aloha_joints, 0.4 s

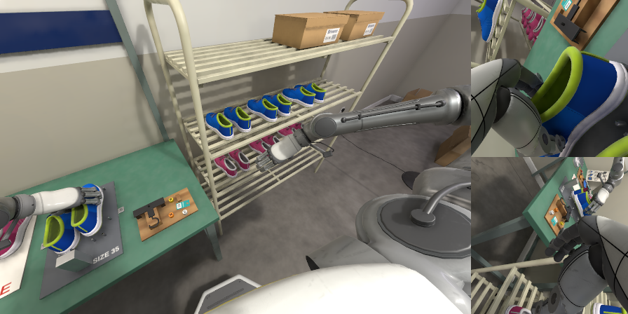R joints 64 102 -82 137 116 -26 -79, 464 -316 157, 44 8 -90, -16 99 1, 70, tips 12 8 134, 25 94 136, 6 94 136, -11 94 131. L joints 43 85 -63 116 93 -27 -55, 591 376 85, 42 8 -91, -18 98 0, 47, tips 13 -19 134, 25 -82 135, 7 -84 135, -11 -81 131. Torso joints 724. Base. Camera 129 -30 624, 65 -26 -72, -38 -93 0
[0.749, 1.492, -1.097, 2.023, 1.627, -0.468, -0.962, 0.45, 0.013, -0.019, 0.134, 0.025, -0.082, 0.135, 0.007, -0.084, 0.135, -0.011, -0.081, 0.131, 1.121, 1.776, -1.432, 2.400, 2.018, -0.451, -1.382, 0.67, 0.012, 0.008, 0.134, 0.025, 0.094, 0.136, 0.006, 0.094, 0.136, -0.011, 0.094, 0.131, 0.724, 0.000, 0.000, 0.000]

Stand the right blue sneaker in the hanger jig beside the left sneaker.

[0.743, 1.464, -1.141, 2.005, 1.571, -0.420, -0.951, 0.31, 0.009, -0.052, 0.125, 0.023, -0.063, 0.131, 0.006, -0.074, 0.132, -0.011, -0.075, 0.130, 1.121, 1.778, -1.431, 2.401, 2.019, -0.451, -1.382, 0.67, 0.012, 0.008, 0.134, 0.025, 0.094, 0.136, 0.006, 0.094, 0.136, -0.011, 0.094, 0.131, 0.724, 0.000, 0.000, 0.000]
